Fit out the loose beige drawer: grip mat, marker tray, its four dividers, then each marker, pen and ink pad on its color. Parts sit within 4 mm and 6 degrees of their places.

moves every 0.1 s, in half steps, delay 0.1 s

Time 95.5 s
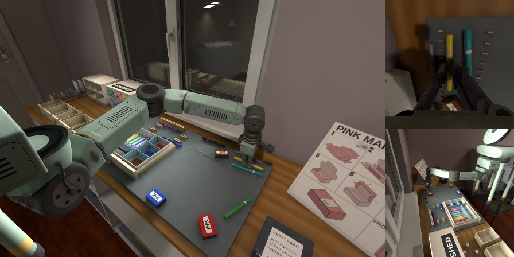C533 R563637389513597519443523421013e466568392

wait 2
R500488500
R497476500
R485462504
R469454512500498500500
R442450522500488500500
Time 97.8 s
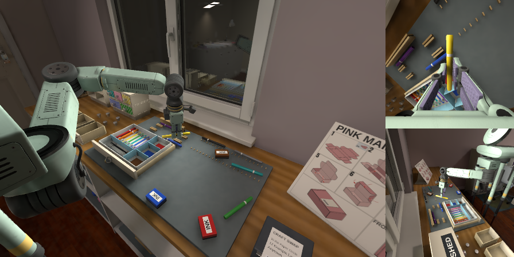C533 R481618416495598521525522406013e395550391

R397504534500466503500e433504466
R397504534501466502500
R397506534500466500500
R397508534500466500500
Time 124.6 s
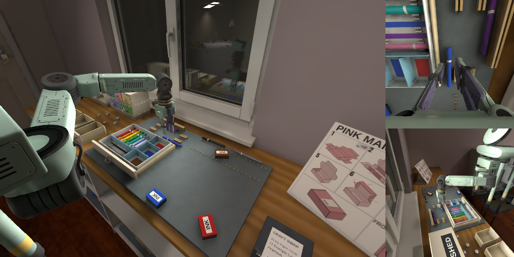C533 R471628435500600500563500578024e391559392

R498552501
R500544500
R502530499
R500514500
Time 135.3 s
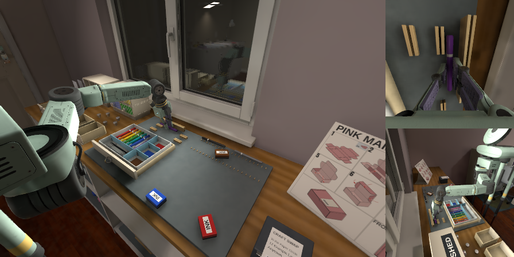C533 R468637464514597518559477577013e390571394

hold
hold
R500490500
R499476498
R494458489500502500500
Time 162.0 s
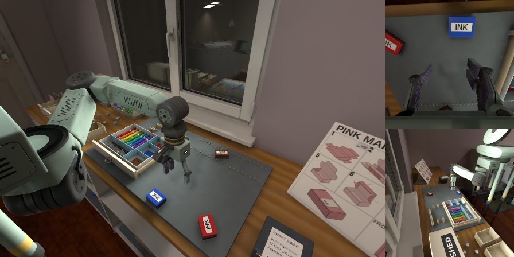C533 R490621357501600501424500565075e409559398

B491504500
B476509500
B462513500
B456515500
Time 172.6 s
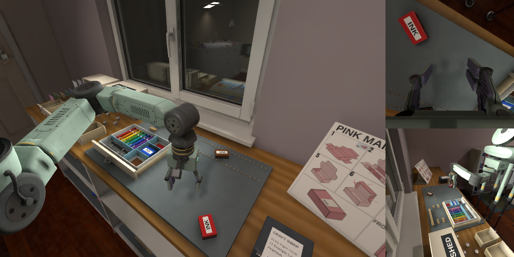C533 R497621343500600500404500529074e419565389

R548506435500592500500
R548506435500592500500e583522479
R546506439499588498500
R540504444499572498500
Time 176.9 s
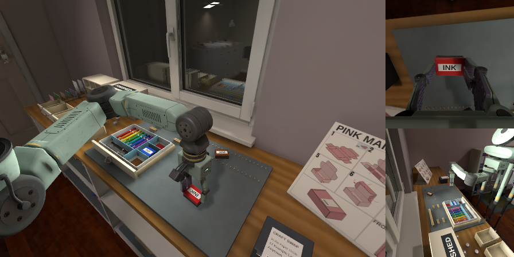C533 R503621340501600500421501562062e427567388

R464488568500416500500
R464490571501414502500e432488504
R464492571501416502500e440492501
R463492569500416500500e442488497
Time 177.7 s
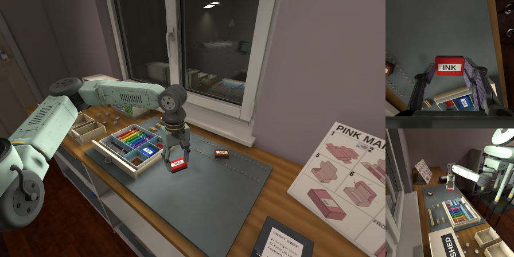C533 R488617370500600500416500446062e399561388

R462498572501414502500
R461500571501414502500
R461500571502414499500
R464502568502418499500
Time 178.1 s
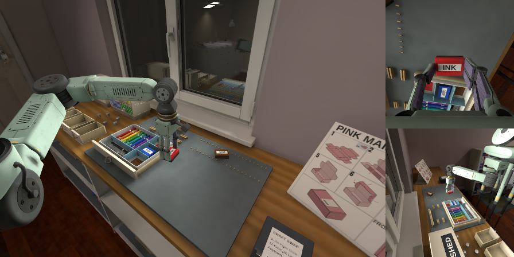C533 R479617387499600500470500405062e388557385

R464504571500416500500
R462506572500414500500
R463506569503416500500
R463508569503416500500
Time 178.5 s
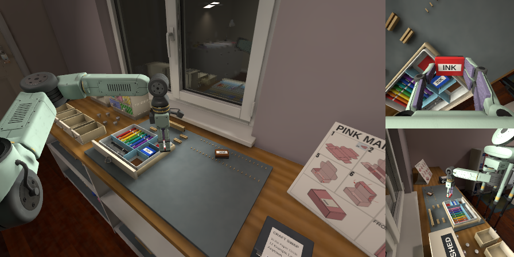C533 R472617400500600499523499403062e383556384

R465512565500420500500
R470516559500434500500
R477514543500454500500
R487508523501476502500
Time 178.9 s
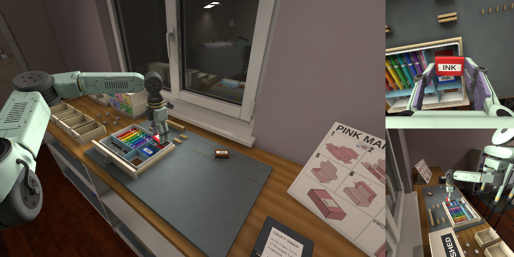C533 R465620413500600499572500430062e380555383

hold
hold
R500500500500500500500
R500502500
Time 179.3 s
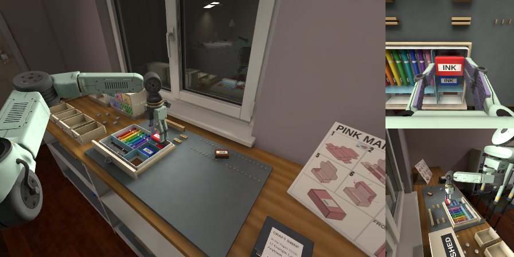C533 R463621416499600500579501438062e380555382

R502516499
R502532499499500498500
R502540499
R500538500
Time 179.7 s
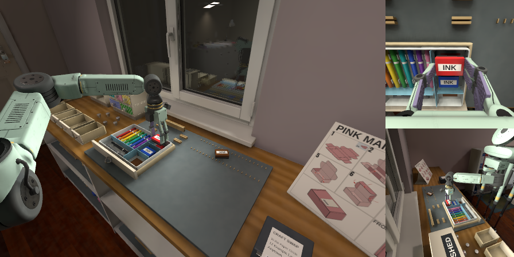C533 R463625416500600499579500439062e380558383

R499528498
R500522500
R500512500
R500506500
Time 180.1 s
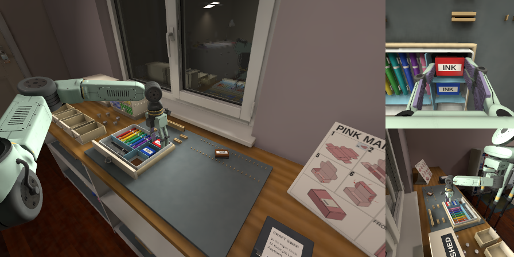C533 R463631416500600499579500439062e380560384

R500502500
R500502500500500500510
R500502500500500500505
hold
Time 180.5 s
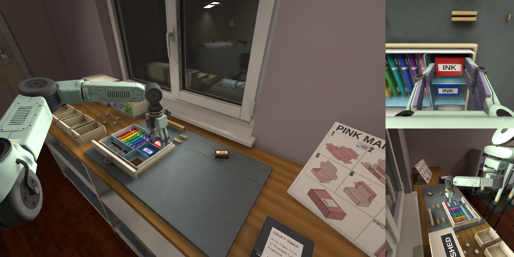C533 R463631416500600499579500439063e380560384

hold
hold
hold
R500498500
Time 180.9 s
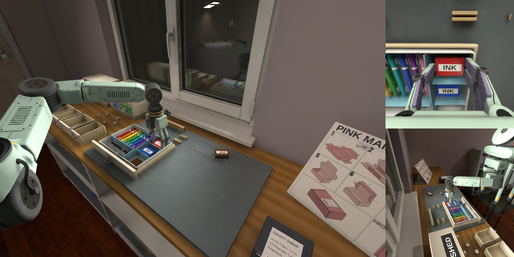C533 R463632416500600499579500439065e380560384

R500494500
R500488500500500500497
R502482499
R502478499
R500478500
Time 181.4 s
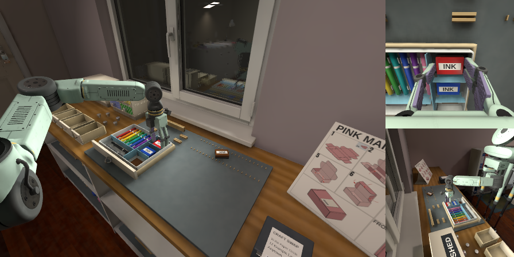C533 R463629416499600500579500439063e380559384

R498486501
R498494501
hold
R500500500
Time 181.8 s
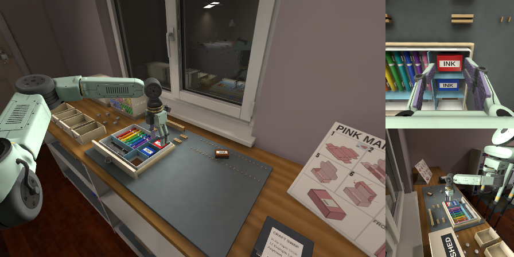C533 R463626416500600499579500439063e380558383

hold
R500498500
R503494500
R516478498500502500500
R532464496500510500512
R554464491500536500500
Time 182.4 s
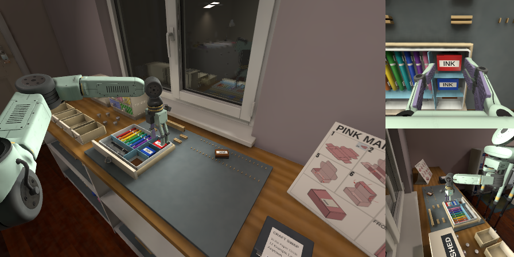C533 R464624416500600499579500438063e381557383

R568478490500562500500
R579490487500576500500
R579496487502580499500
R576498487502580499500
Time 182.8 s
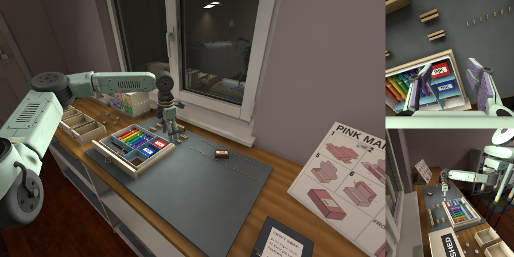C533 R478619414500600499550500413075e392557386

R579500487500582500500
R579504487500582500500
R579508487499582498500
R576506487500580497500
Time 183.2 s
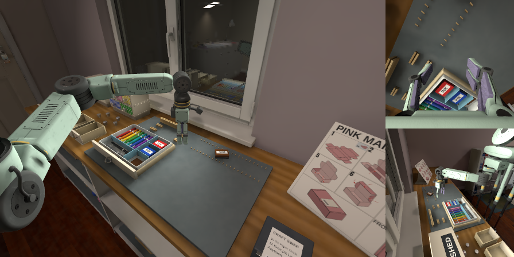C533 R494619411499600499493499400075e407560389

R576508487502580499500
R575508490502580499500
R577508488502580499500
R579508487502582499500
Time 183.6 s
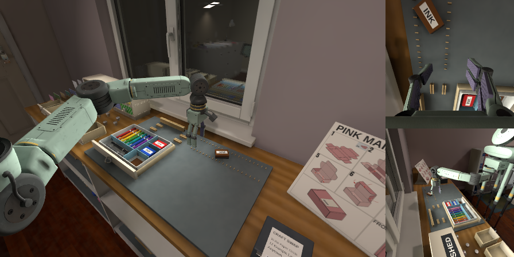C533 R510621409500600499439499421075e422564388

R576510487500580500500
R577510488499580498500
R574508488500578497500
R563506489502562499500
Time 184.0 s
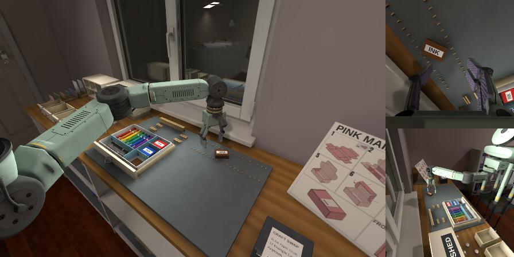C533 R529623406500600499403499475075e444568383

R549502492502544499500
R528502496502526499500
hold
R500500500
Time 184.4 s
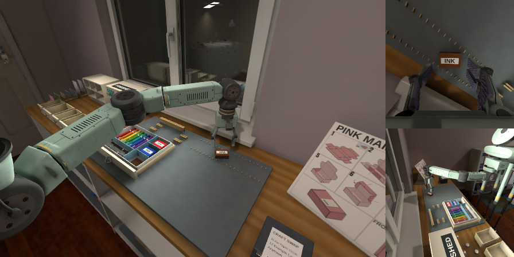C533 R537624404500600500400500503075e451569379

hold
hold
hold
R498522501
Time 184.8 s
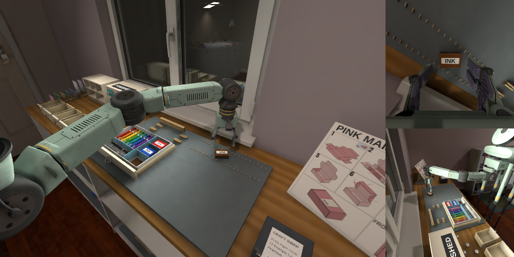C533 R537624404500600500400500503075e450569380

R497542502
R497552500
R499546498
R500530500
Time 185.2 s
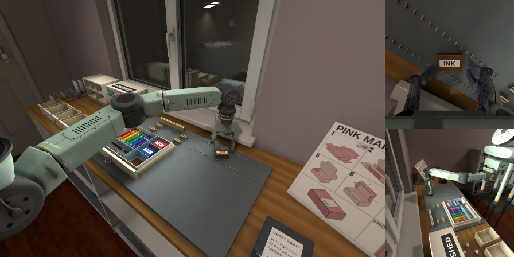C533 R537632404500600500400500503075e450573381

R500514503
R500504500
hold
R500500500
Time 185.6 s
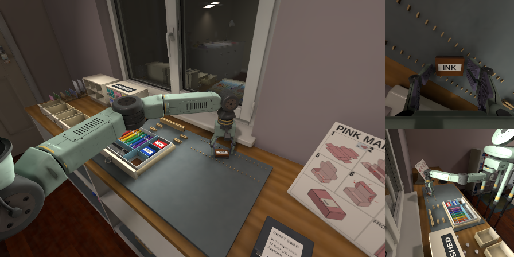C533 R537635404500600500400500503075e450574381

R498500501500500500484
hold
R500500500
hold
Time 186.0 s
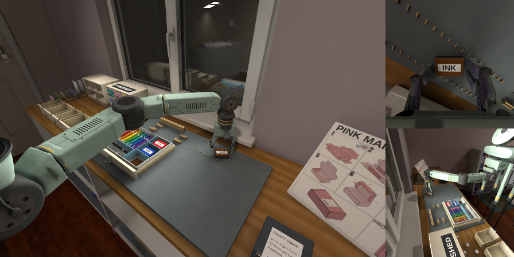C533 R536635404500600500400500503069e449574381

hold
hold
R500500500500500500496
hold
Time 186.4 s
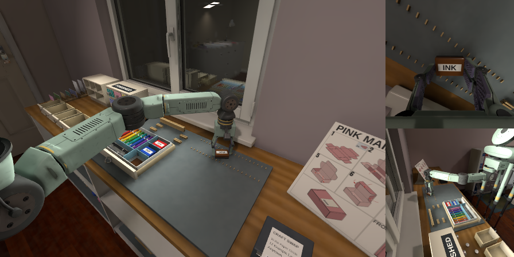C533 R537635404500600500400500503062e449574381

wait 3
R500488500
R497476500
R486460498500498500500
R468454494500492500500
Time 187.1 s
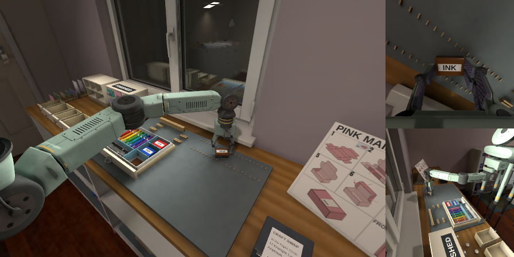C533 R536632404500600500400500503062e449573381

R441454490500466500500
R416458486500438500500
R403466486498422501500
R399474484497418500500
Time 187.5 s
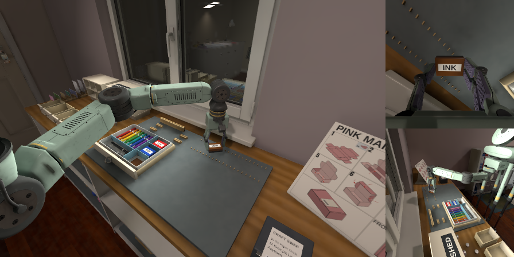C533 R525623403501600501402501479062e436567385

R398480483498416501500
R398484483497418502500
R397488484497418502500
R397490484497418500500
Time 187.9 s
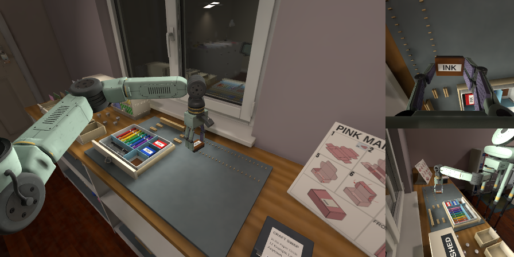C533 R501618399500600501436501423062e409560389

R395492482498416501500e397482488
R397494484498416501500e400484481
R395498485498416501500
R397500484498418501500
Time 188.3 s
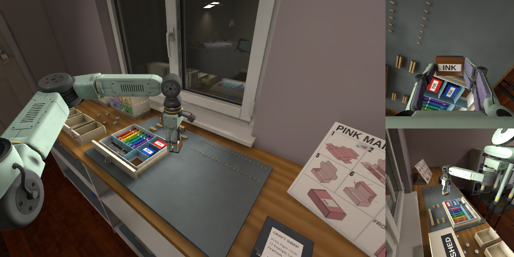C533 R482617396500600501483501401062e392557386

R398502483498418501500
R397506484498418501500
R397512484497418500500
R404516483498422501500
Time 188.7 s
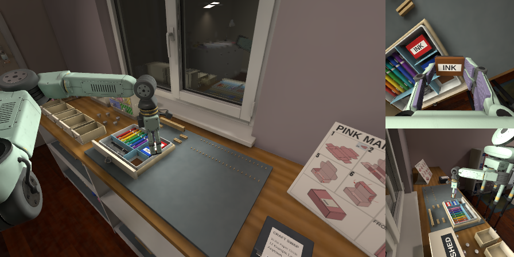C533 R458617392500600500548500412062e366551375

R422516487498438501500
R445514492500460500500
R471510495500480500500
hold
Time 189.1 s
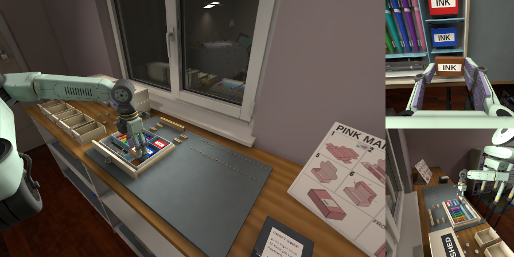C533 R443621389500600500578500438062e355550367

R500500500
hold
R500502500
R501516502
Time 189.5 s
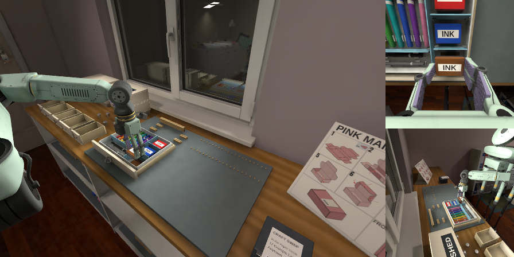C533 R442621389500600500579500439062e355550367

R500532503
R500538503
R500536500
R500530500500500500500
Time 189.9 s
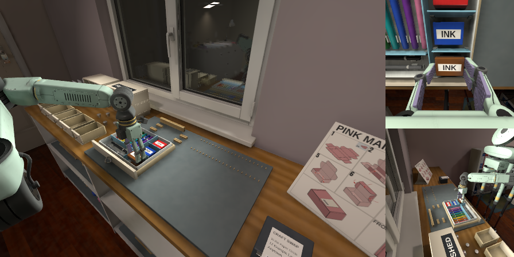C533 R442628390500600500579500439062e356553369

R500522500
R500512500
R499506498
hold
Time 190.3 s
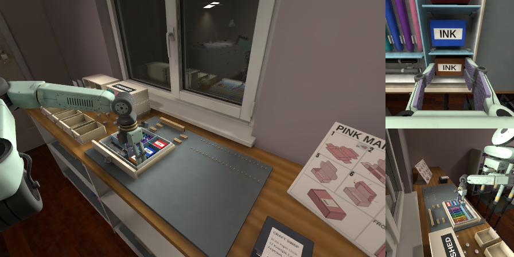C533 R442631390500600500579500439062e356554369

R498502501500500500510
R498500501500500500505
R500500500
hold
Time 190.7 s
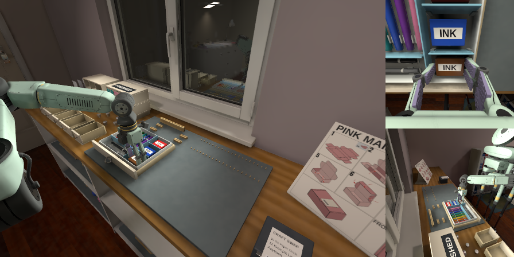C533 R442632389500600500579500439065e356554369

hold
hold
R500480500
R502460503500500500497
R510456513
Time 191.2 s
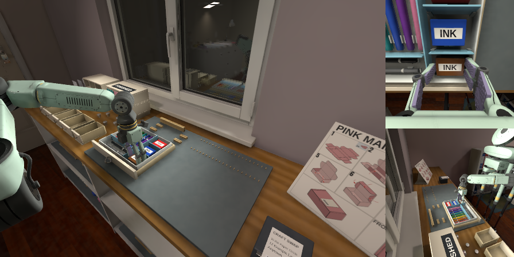C533 R442629390500600500579500439065e356554369

R520466525500500500460
R531478544500500500461
R543484555
R540490552
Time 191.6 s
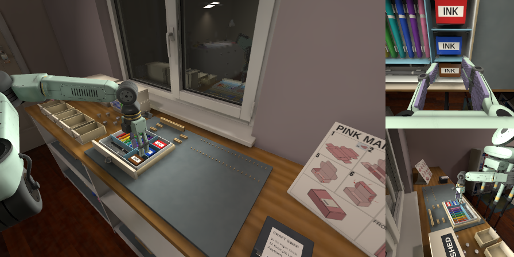C533 R447622397500600500579500439049e360551371

R529496538
R514498522
hold
hold
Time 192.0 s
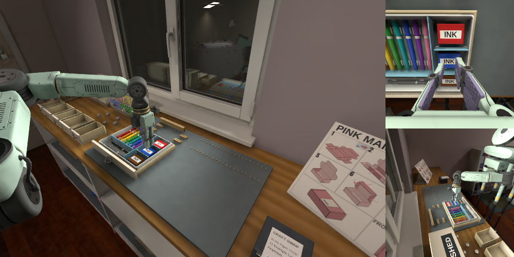C533 R452621403500600500579500439024e367552375

hold
R500518500
R500536500
R499540498
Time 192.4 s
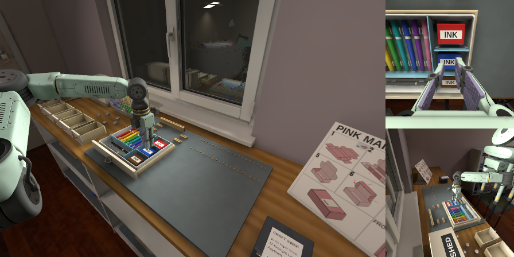C533 R452624403500600500579500439024e367552376

R499530498
R499518498
R498510501
R498508501
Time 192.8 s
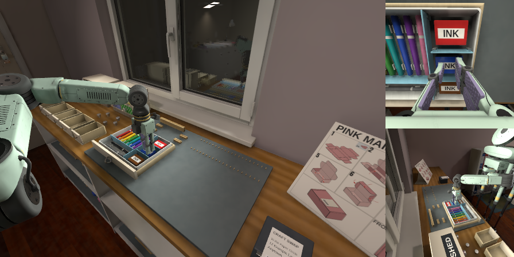C533 R452629403500600500579500439024e367555377

R500506500
R503506498
R508504497
R505500496
R502492499
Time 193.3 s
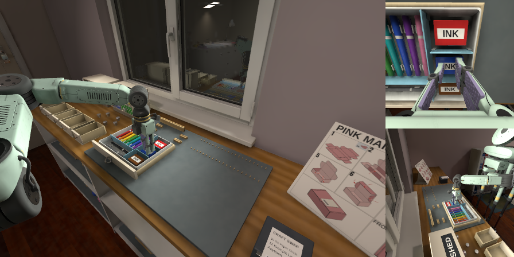C533 R453630403500600500579500438024e367555377

R500480500
R500470500
R500466500
R500466500
